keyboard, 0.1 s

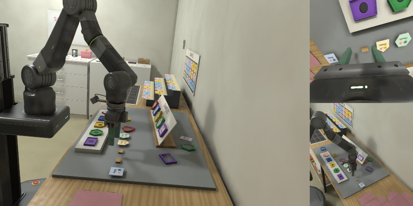R -117 412 840, 1 100 1, 16 -1 99, 59. Base. Camera 487, 3 29 96, 99 -10 0

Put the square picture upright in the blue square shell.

> d7 f3 s27 q1
